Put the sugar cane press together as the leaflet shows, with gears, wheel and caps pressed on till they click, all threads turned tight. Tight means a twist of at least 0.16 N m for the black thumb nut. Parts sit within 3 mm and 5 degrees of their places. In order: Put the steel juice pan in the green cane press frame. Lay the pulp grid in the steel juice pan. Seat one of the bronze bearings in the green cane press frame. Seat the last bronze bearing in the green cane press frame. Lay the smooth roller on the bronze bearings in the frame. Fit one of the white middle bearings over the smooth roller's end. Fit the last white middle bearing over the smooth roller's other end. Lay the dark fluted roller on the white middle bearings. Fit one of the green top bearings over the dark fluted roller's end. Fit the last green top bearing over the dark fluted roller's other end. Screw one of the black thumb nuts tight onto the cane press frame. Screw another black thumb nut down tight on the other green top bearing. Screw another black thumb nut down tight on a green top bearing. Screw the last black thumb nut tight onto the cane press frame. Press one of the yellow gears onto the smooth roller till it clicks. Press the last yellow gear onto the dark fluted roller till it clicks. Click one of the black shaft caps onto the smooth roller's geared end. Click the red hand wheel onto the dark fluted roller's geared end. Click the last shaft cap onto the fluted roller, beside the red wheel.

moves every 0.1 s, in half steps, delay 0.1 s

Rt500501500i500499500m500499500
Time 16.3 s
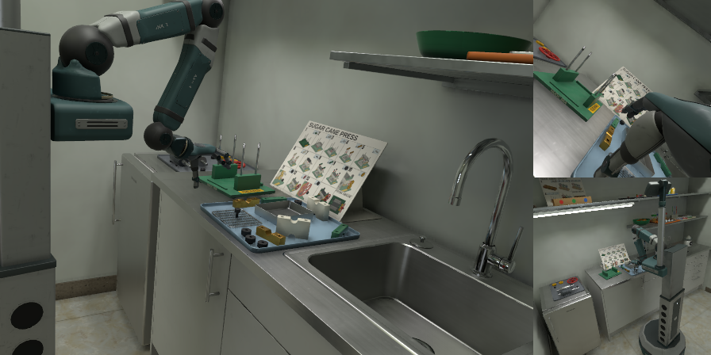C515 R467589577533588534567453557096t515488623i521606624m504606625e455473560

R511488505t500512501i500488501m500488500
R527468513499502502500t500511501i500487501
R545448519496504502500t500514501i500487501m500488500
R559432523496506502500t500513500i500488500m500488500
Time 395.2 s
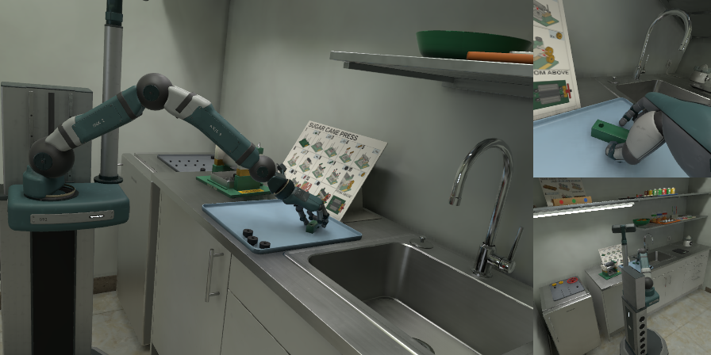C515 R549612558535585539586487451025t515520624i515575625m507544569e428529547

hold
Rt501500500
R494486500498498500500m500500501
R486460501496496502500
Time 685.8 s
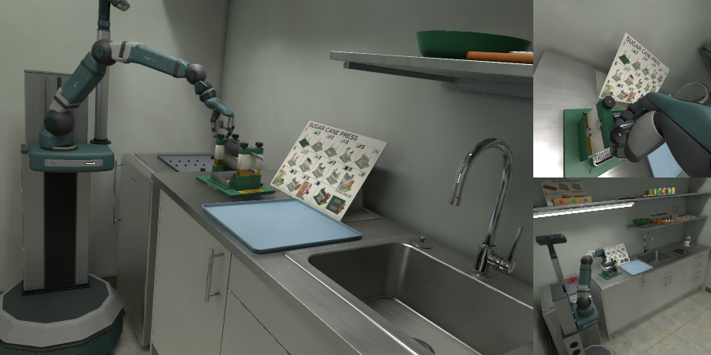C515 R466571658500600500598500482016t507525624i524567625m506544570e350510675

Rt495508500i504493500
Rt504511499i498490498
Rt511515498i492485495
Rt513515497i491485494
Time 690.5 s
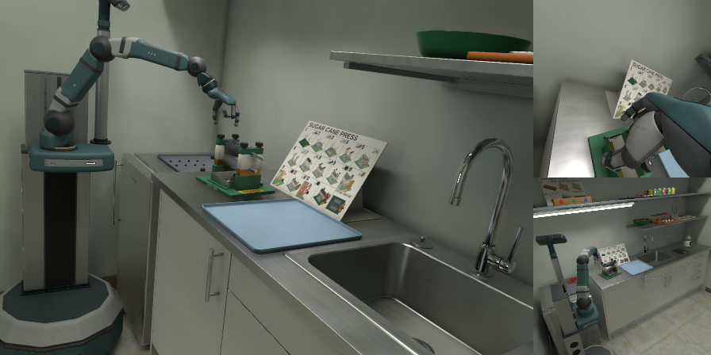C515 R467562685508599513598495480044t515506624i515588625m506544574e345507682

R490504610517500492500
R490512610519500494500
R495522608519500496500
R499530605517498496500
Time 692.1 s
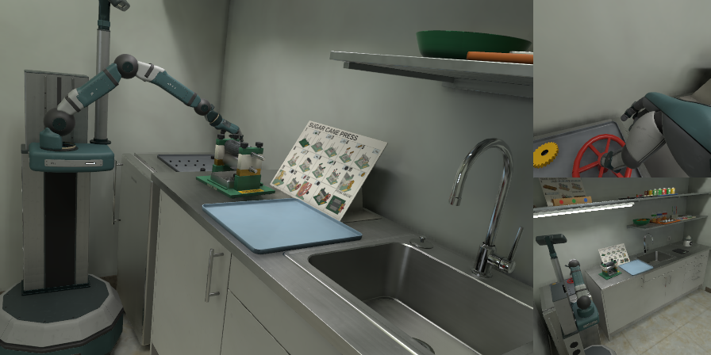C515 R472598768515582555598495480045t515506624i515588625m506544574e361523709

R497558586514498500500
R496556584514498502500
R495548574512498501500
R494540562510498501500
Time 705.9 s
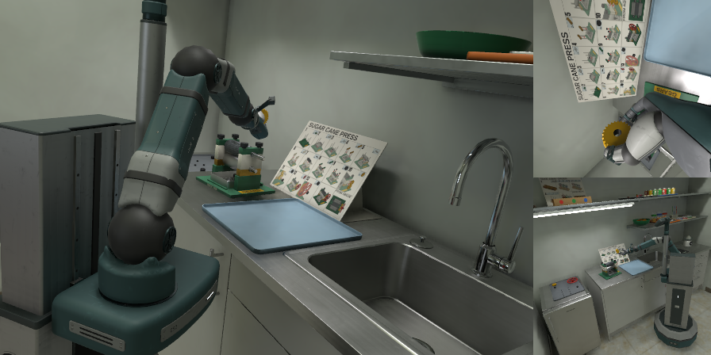C515 R501546616503470595536589527030t515516624i515577625m506545563e464510477

hold
hold
hold
hold
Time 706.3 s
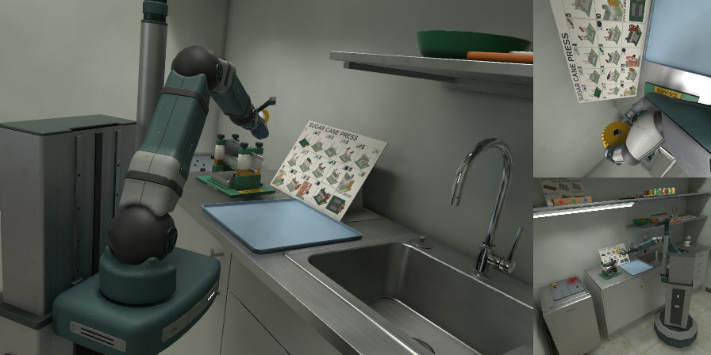C515 R502546616503470595536589527030t515516624i515577625m506545563e465510477

hold
hold
hold
R493502474
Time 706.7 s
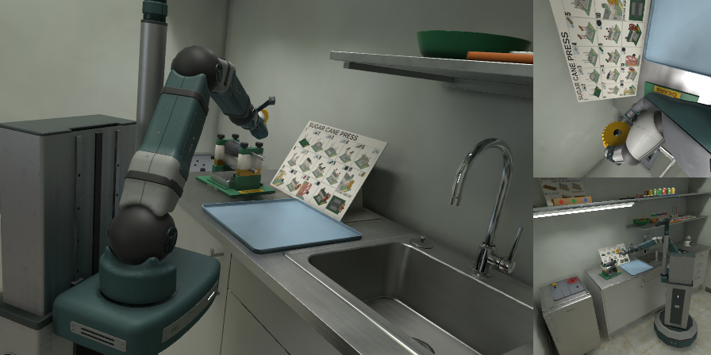C515 R501546616503470595536589527030t515516624i515577625m506545563e465510477

R486510448
R485534435
R488562441499500501500
R494586460
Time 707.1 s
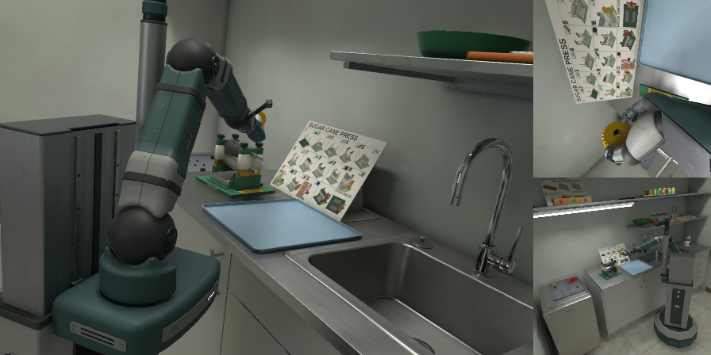C515 R499549607503470595536589527030t515516624i515577625m506545563e463506471

R499596477499502501500
R502600490498502504500
R504600499
R505600509499500501500
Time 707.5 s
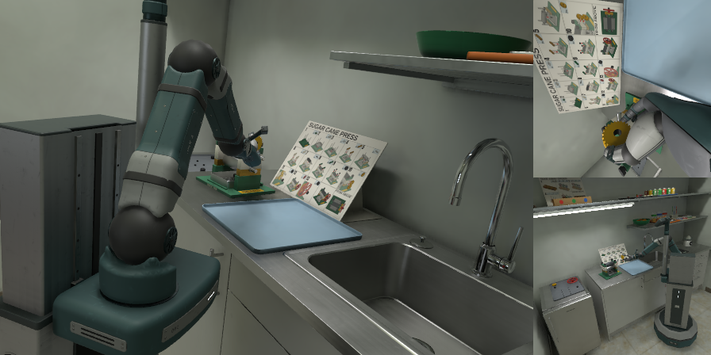C515 R498569601504471596534590526030t515516624i515577625m506545563e464508475

R509598519499500501500
R515584538499502501500
R518564553
R518540559499500501500
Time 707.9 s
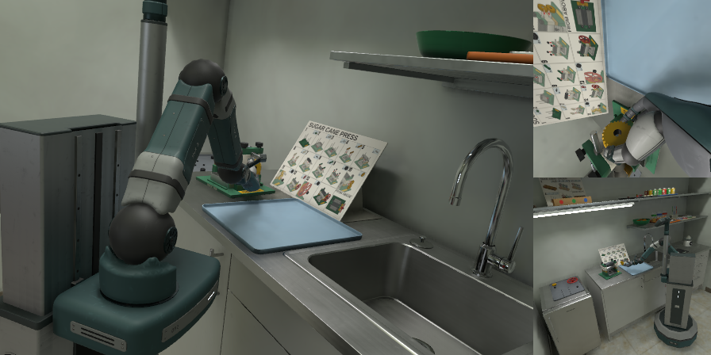C515 R500589606505472596533591525030t515516624i515577625m506545563e468517487

R516520558
R514506546
R511500533
R506496519
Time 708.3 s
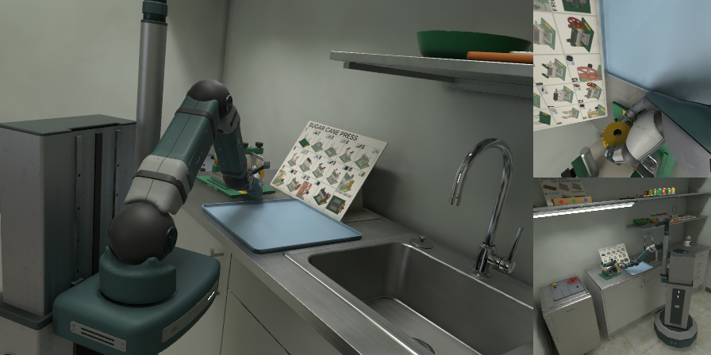C515 R504595618506472596533591524030t515516624i515577625m506545563e470527496

hold
hold
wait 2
R499500501
R496500504
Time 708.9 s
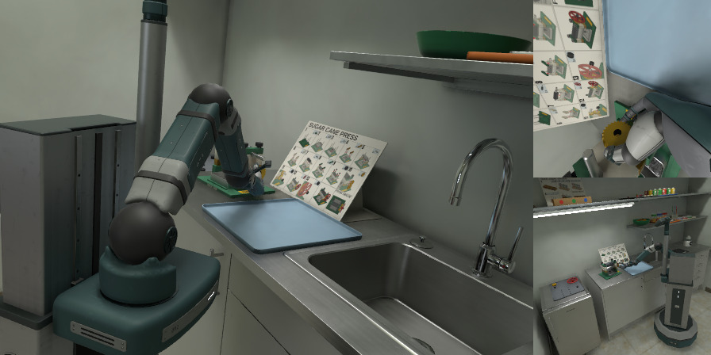C515 R504595620506472596533591524030t515516624i515577625m506545563e471528497

R493498507503498500500
R492498509
R494500508
R494500508
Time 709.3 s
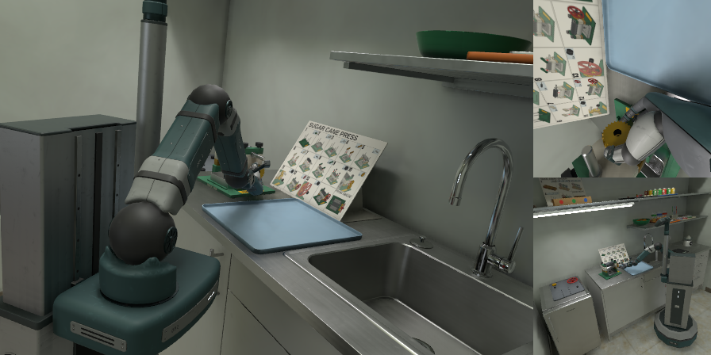C515 R503595622505471596533591525030t515516624i515577625m506545563e470529498

R493500507
R494500508500498500500
R494500508
R494500508
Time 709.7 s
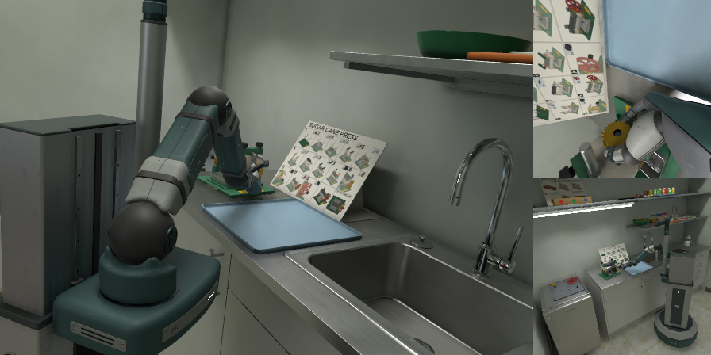C515 R502595623504471596533591526030t515516624i515577625m506545563e470530499

R494500508
R494498508
R492498509501500501500
hold
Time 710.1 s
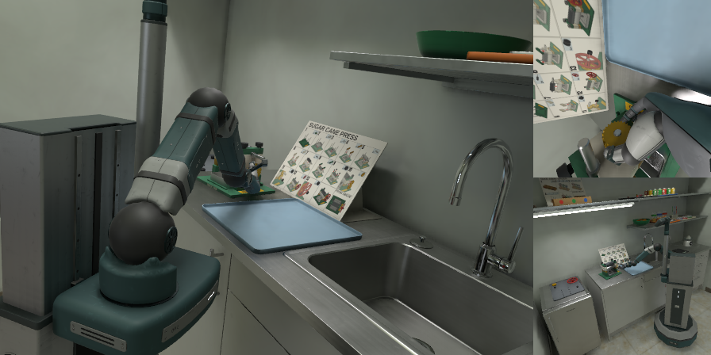C515 R501595625504471596532591526030t515516624i515577625m506545563e469531500

R497500503500500500500
hold
hold
Rt502521496i502481497
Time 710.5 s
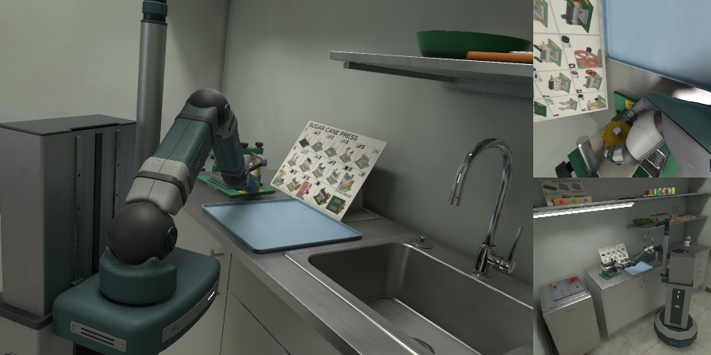C515 R500595626504471596532591526030t515516624i515577625m506545563e469531500

R499500501t503526494i503476495
R495500507
R492500509500498500500i503475494
R492500512
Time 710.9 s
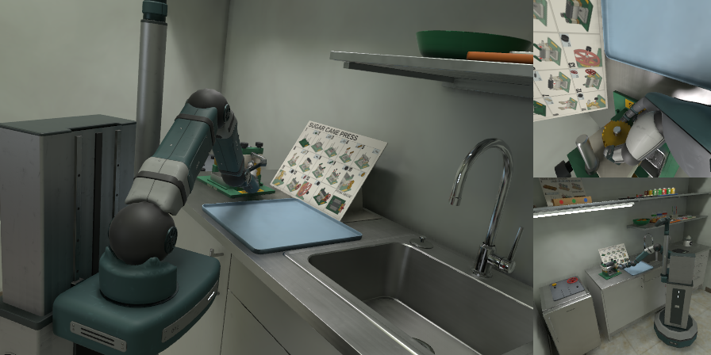C515 R499595626503471596531591527029t516517624i516577625m506545563e469532500

R494500511
R495500510
R495500510
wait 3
R499502501
hold
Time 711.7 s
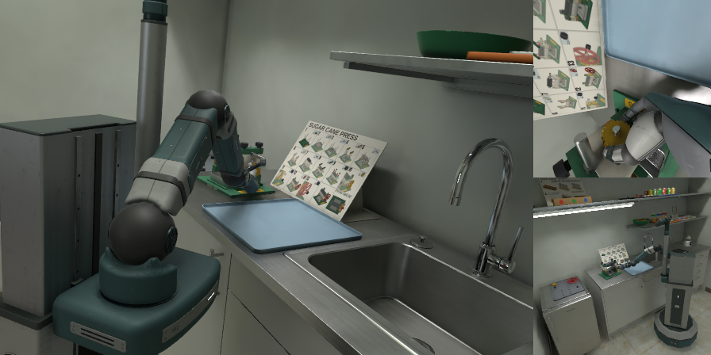C515 R499595627503471596532591527029t517516624i516576625m506545563e469532501

hold
hold
R500500500500500500500
hold
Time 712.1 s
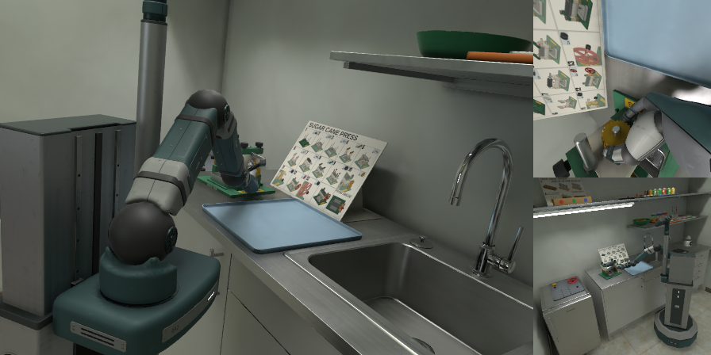C515 R499595627503471596532591527029t517516624i516576625m506545563e469532501

R499500501
hold
R500500500
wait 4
Rt501514498i501488498
Rt501500500i500499500
Rt500498500i500502500
Rt500496500i500504500
Rt500491500i500510500m500499503
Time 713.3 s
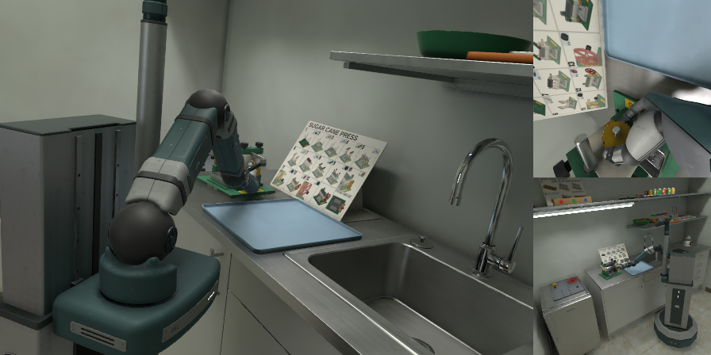C515 R499595627503471596532591527032t516514624i516577625m506545563e469532501

Rm500499506
Rt500495500i500506500
Rt499499500m500500506
R497494487t499501500m500500505
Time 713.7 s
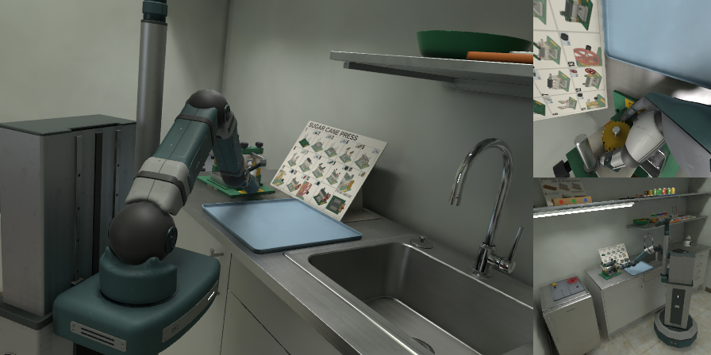C515 R499595627503471596532591527044t516506624i516587625m506544568e469532501

R494486466m500500505
R496480445499500496500t500501500
R503480431495500488500
R508486440493496480500
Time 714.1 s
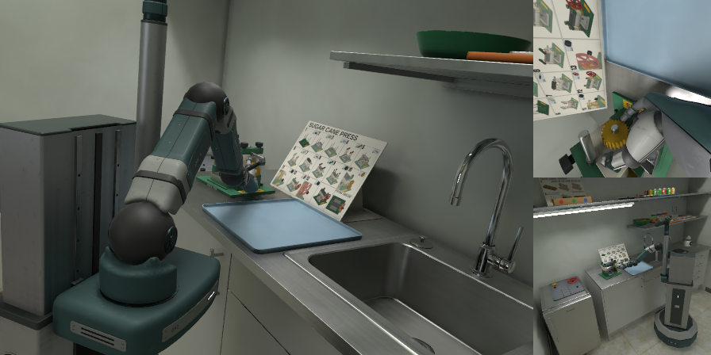C515 R498593620503471596533591526044t515507624i516587625m506544574e468526496

R512494462490494471500
R515500478489492467500
R517502483486492467500
R517500483488492468500
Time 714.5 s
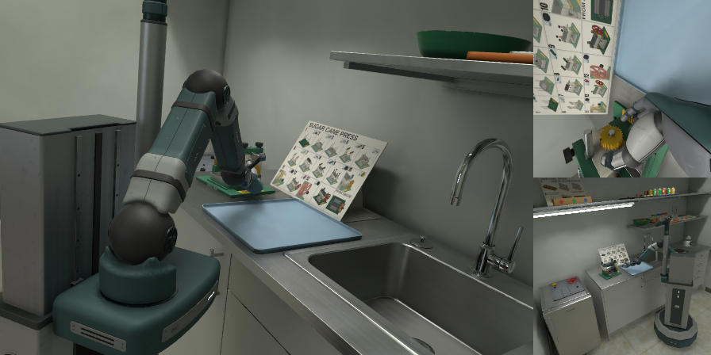C515 R500591611494478597549584522044t515507624i516587625m506544574e469521491

R515500484488492468500
R515502484486492467500
R517502483486492467500
R514500482488492468500
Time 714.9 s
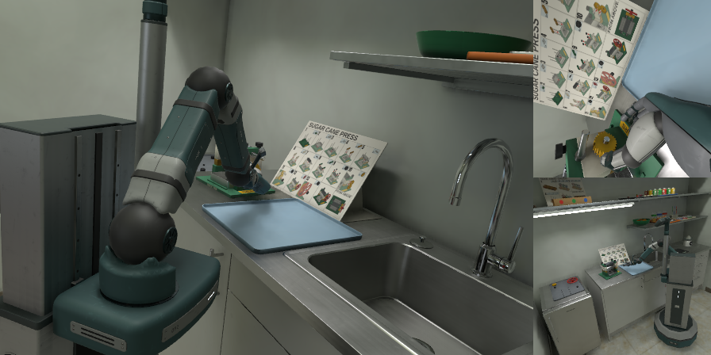C515 R503592607484491598567572518044t515507624i516587625m506544574e470519488

R514500482488490468500
R514502482485490468500
R514502482485490468500
R512500484485490468500
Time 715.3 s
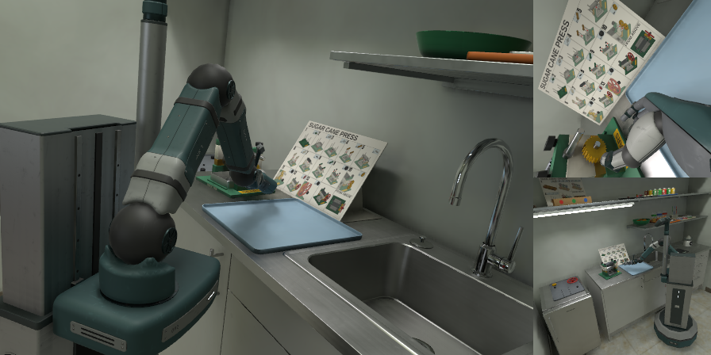C515 R506593604477505597581556516044t515507624i516587625m506544574e472517486

R512500484486490469500
R514500482486490469500
R514500482485490468500
R511500485485488468500
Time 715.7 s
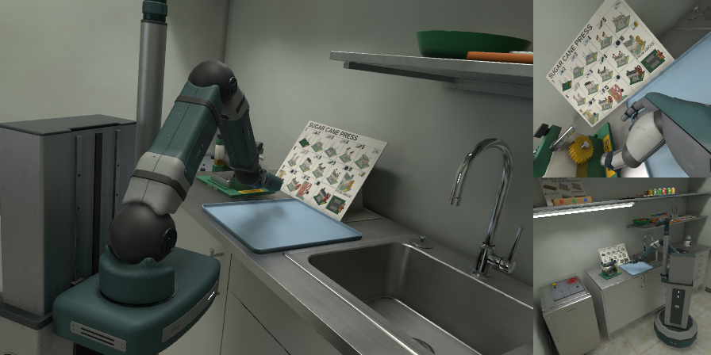C515 R509594600472522594591537518044t515507624i516587625m506544574e472515483

R511500485485488471500
R512500484485488471500
R512500484483488469500
R509500484485488471500
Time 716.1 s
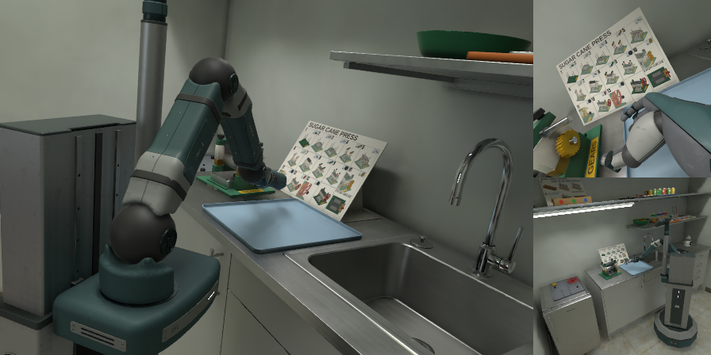C515 R511595596472539588596518523044t515507624i516587625m506544574e473514481

R508500485485488471500
R509500484485486471500
R511500485483486469500
R511500485482486471500
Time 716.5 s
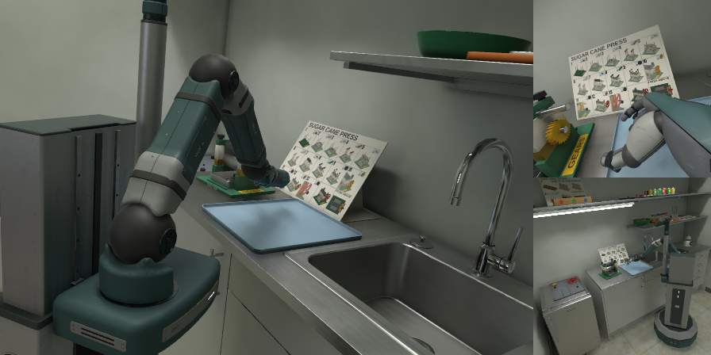C515 R513595593474555580595499531044t515507624i516587625m506544574e473512479

R508500485483486472500
R508500485483486472500
R508502485483486472500
R508502485483486472500
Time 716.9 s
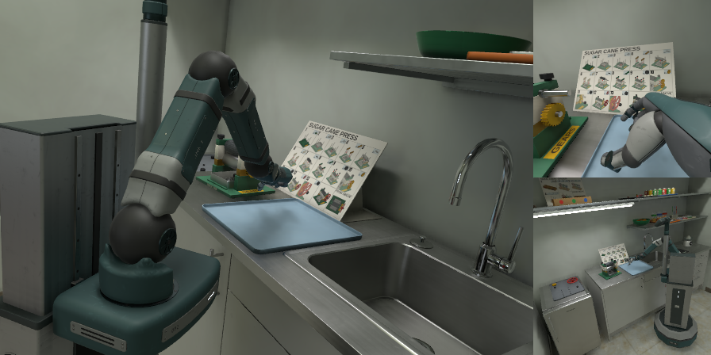C515 R516596589480569569589484542043t515507624i516587625m506544574e473511476

R507502483483484472500
R507500483483484472500
R506502486483484472500
R506502486483484472500
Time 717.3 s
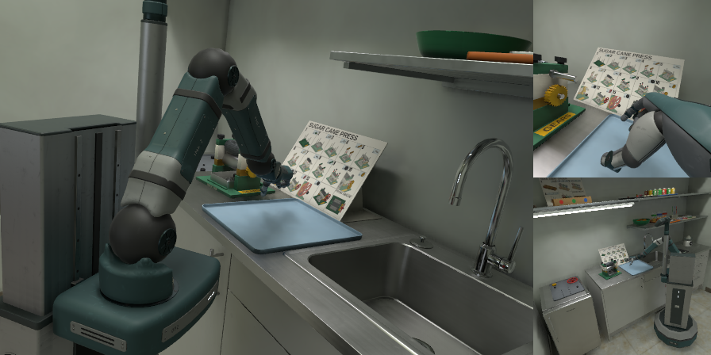C515 R518597585488581558579472555043t515507624i516587625m506544574e473510474

R505502485483484472500
R505502485483484472500
R505502485483484472500
R505504485483484472500
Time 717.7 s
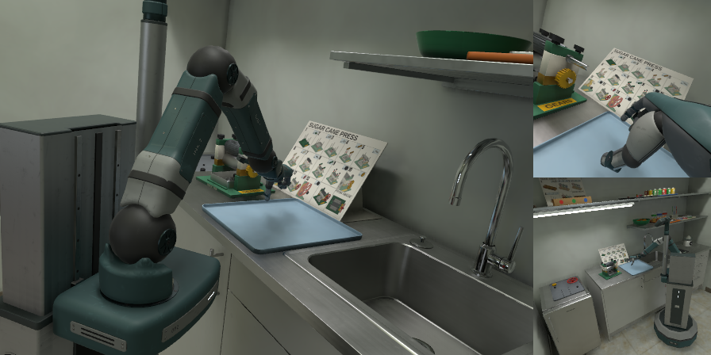C515 R519598582500588547565465568043t515507624i516587625m506544574e473509473

R505504485483482475500
R505502485483482475500
R505502485483482472500
R505504485483482472500
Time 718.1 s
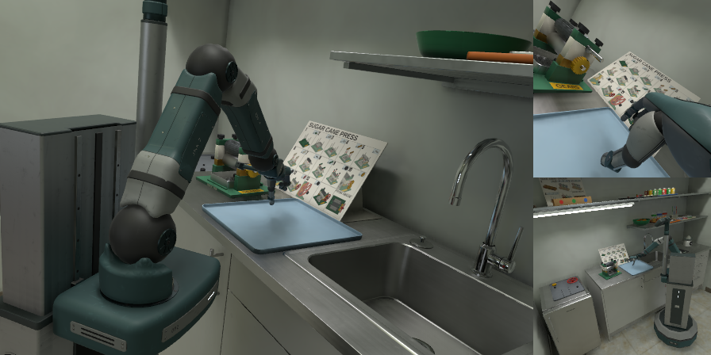C515 R521599578512592536548463580043t515507624i516587625m506544574e473508471

R505504485483482475500
R504504483483482475500
R504504483483482475500
R504504483483482475500
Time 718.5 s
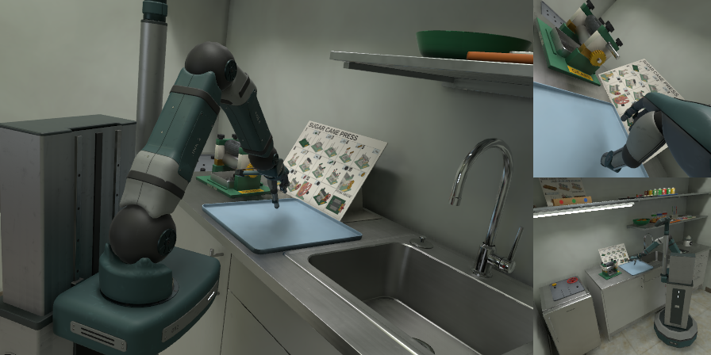C515 R523600574527592527529465589043t515507624i516587625m506544574e472507470

R504504483483480475500
R504504483485480474500
R504506483485480474500
R504506483483480475500
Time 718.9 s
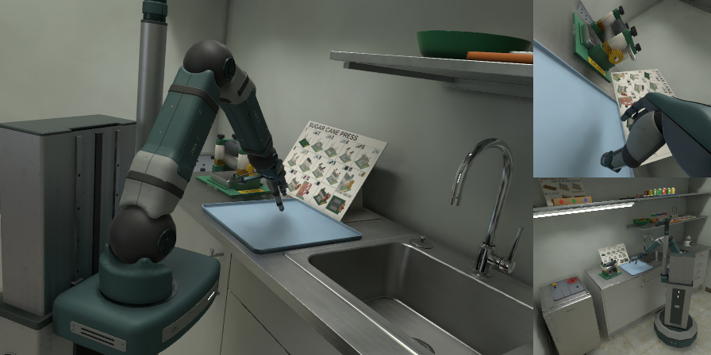C515 R524601571541589521509473596043t515507624i516587625m506544574e472506469

R504506483483480475500
R504504483483480475500
R504504483483480475500
R504506483486482478500
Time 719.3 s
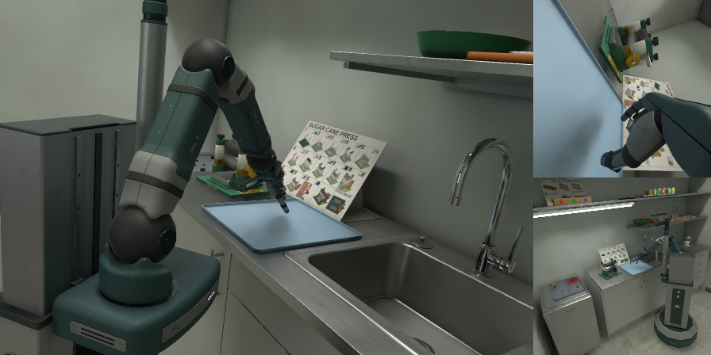C515 R525602567554582518490485598043t515507624i516587625m506544574e471506468

R504506486488484481500
R502502490491490487500
hold
R501500499
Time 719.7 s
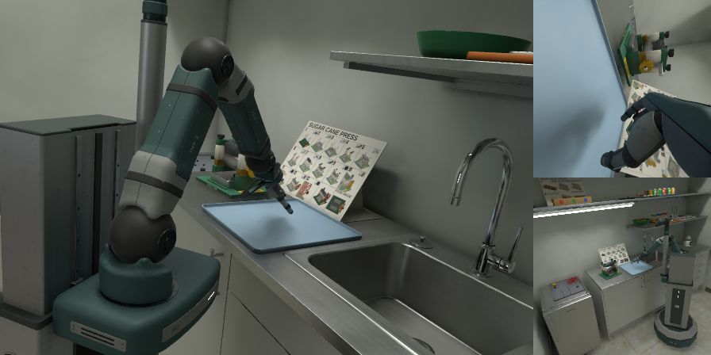C515 R526602564564575517478496597043t515507624i516587625m506544574e471505467

R501500499500500500500
hold
R500500497499498499500
R500502497496496496500
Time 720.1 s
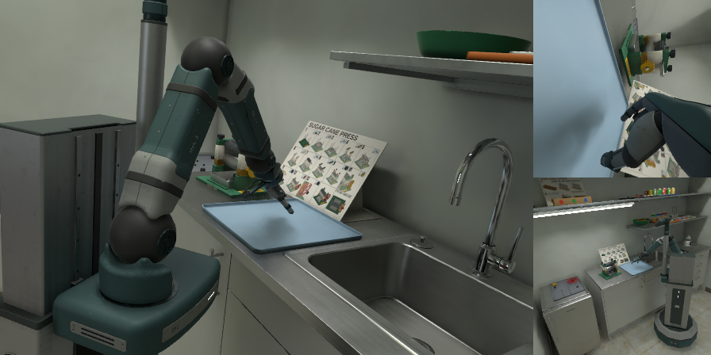C515 R526602564564575517477497597043t515507624i516587625m506544574e471505467

R500502497496494493500
hold
hold
hold
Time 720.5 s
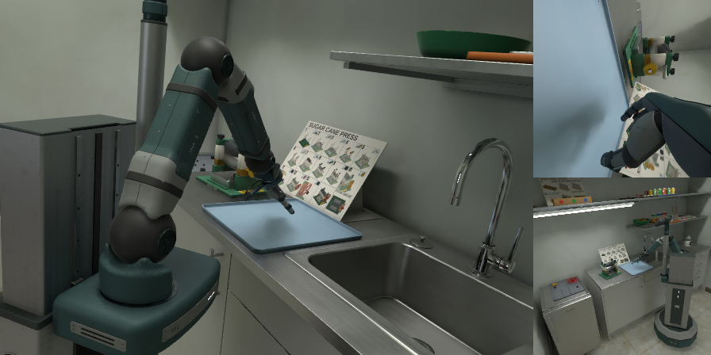C515 R526603563566573518474500597043t515507624i516587625m506544574e471505467

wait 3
B497500498
B492500496
B488500493
B485500491
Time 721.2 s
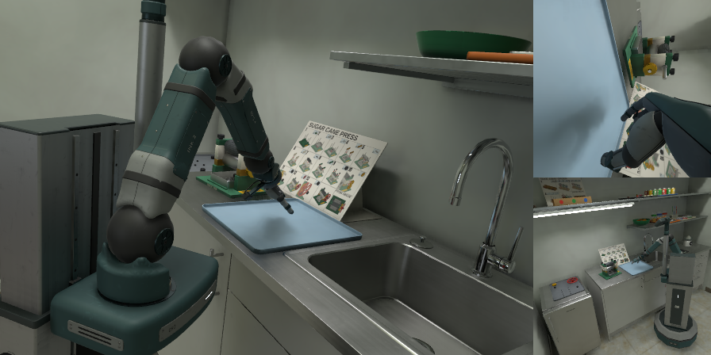C515 R525603564566573517475500597043t515507624i516587625m506544574e469505467

B481500489
B478500486
B474500484
B470501482
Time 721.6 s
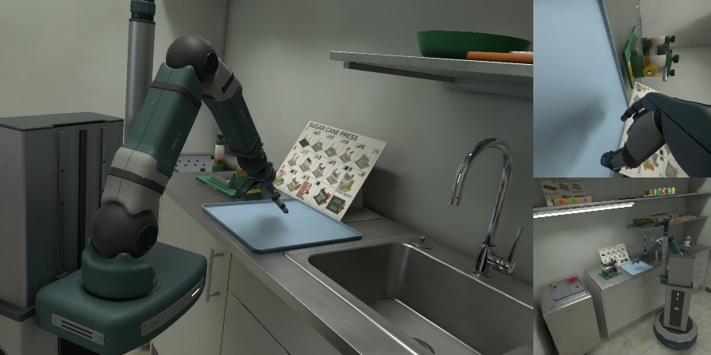C515 R522603564567573515479500598043t515507624i516587625m506544574e463505469

B466501479
R500500497 B463501479
B460501478
B457501475
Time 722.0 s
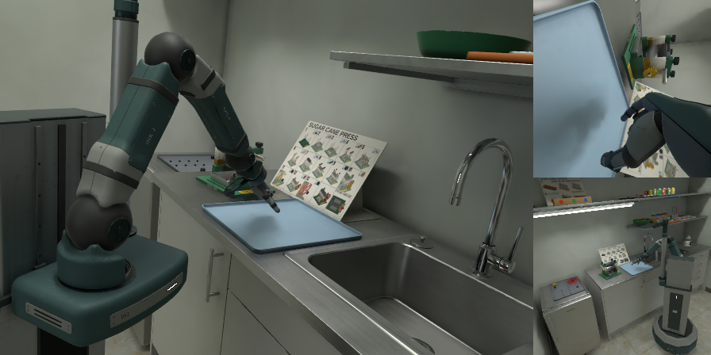C515 R516603563568573510485500599043t515507624i516587625m506544574e452505473

B454501472
B450501470
B447502468
B445502467
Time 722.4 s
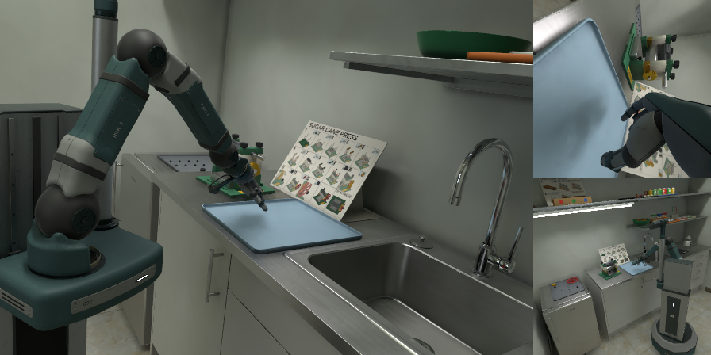C515 R507603564568573505493500600043t515507624i516587625m506544574e437505479

B442502467
B439502465
B437502463
B436502462
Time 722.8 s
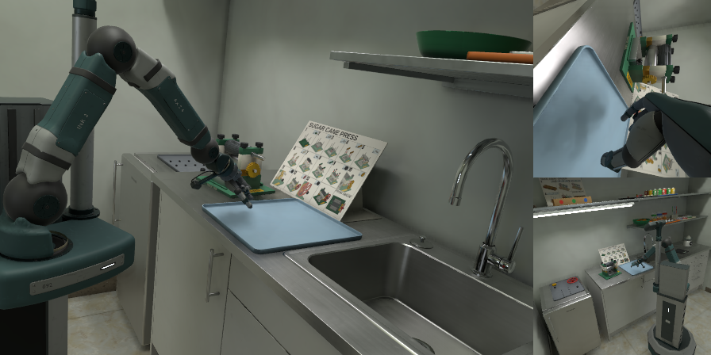C515 R497603567569573497504500600043t515507624i516587625m506544574e418505489

B433503460
B431503458
B429503459
B428503459
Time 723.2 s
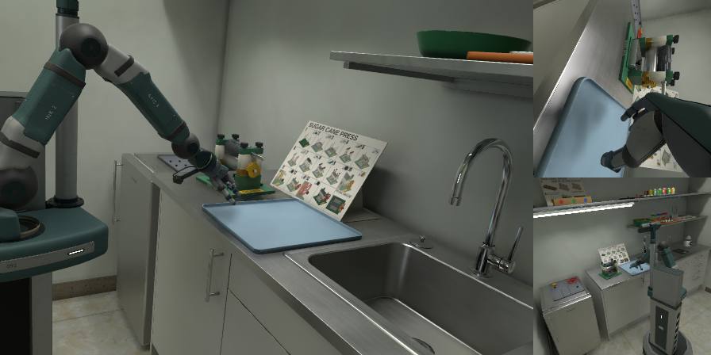C515 R486603570568573489516500599043t515507624i516587625m506544574e398505503

B427503457
B425503456
B424503456
B424503455
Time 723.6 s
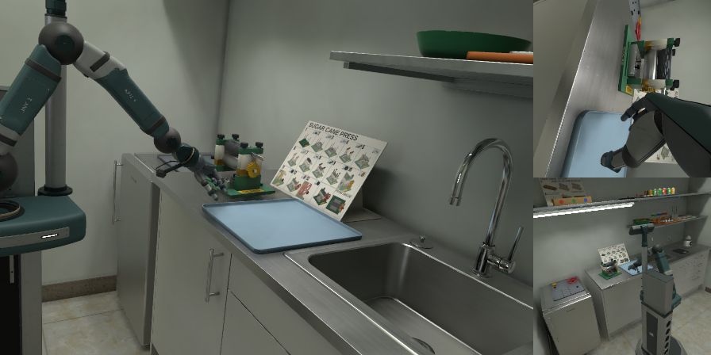C515 R474603576566573480529500596043t515507624i516587625m506544574e378505521

R502500499 B423504454
B423504454
B423504456
B423503456
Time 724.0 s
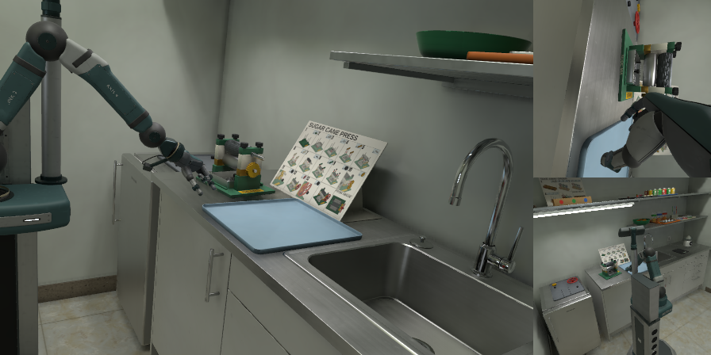C515 R463603583562573471542500591043t515507624i516587625m506544574e360505542

B422503456
B423504455
B424504454
R500500498 B425504457
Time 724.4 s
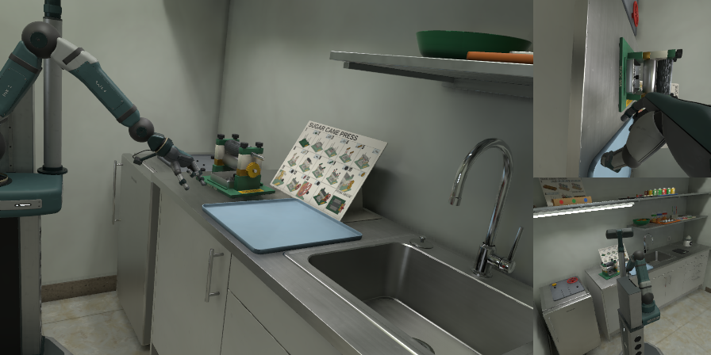C515 R452603593558573463554500584043t515507624i516587625m506544574e345505566

B425503458
B427503458
B428503457
B430503458
